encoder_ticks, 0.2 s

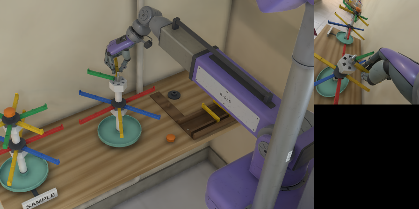R joints -3 95 149 35 -77 -63, 710 153 277, 0 4 -100, 44 90 3, 10, tips 14 35 122, 24 60 122, 6 60 123, -8 29 65, -17 31 57. Torso joints 660. Base. Camera -457 808 1297, 61 -44 -66, -56 -83 3
2009,3128,149,2445,1172,1332,10,14,35,122,24,60,122,6,60,123,-8,29,65,-17,31,57,660,0,0,2048

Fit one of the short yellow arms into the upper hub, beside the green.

2009,3131,147,2444,1174,1331,14,14,32,122,24,63,123,6,63,123,-9,29,64,-17,31,57,660,0,0,2048
